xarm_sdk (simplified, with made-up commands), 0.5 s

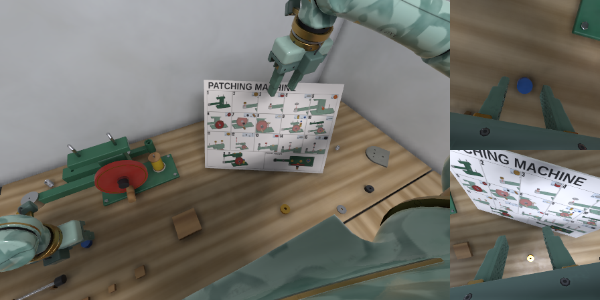R 429 -337 323, 20 1 -98, 0 -100 -1, 49. L 408 263 41, 26 -1 -97, 1 -100 1, 44. Base. Head -26 52. Camera 122 -33 602, 55 -27 -79, -44 -90 0
right.set_servo_cartesian([428.6, -336.7, 323.2, -179.3, -11.8, -0.3])
right.set_gripper_position(376)
left.set_servo_cartesian([408.1, 262.6, 40.7, 179.4, -15.0, 0.4])
left.set_gripper_position(344)
base.move(0.0, 0.0, 0.0)
head.move(-25.9, 52.1)

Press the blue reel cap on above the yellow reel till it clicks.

right.set_servo_cartesian([428.3, -336.5, 322.9, -179.3, -11.8, -0.3])
left.set_servo_cartesian([407.7, 261.4, 17.8, 179.6, -15.5, 0.0])
base.move(0.2, 0.1, 0.0)
